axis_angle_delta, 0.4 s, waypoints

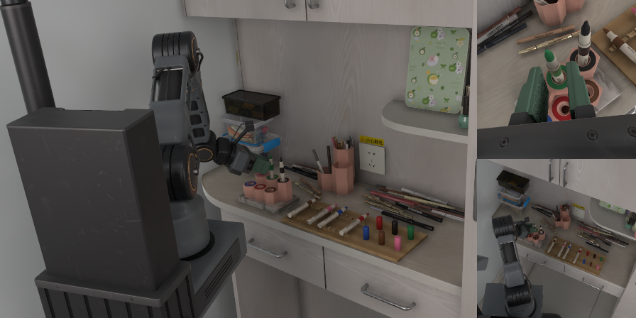R 561 -9 119, 52 -69 -51, -80 -61 0, 23. Base. Camera -865 -592 776, 84 39 -38, 37 -92 -11

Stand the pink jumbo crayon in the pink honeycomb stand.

position: -3.8 -1.2 1.5; rotation: 0.65 0.73 -0.23 11.6
base: 0.0 0.0 0.0
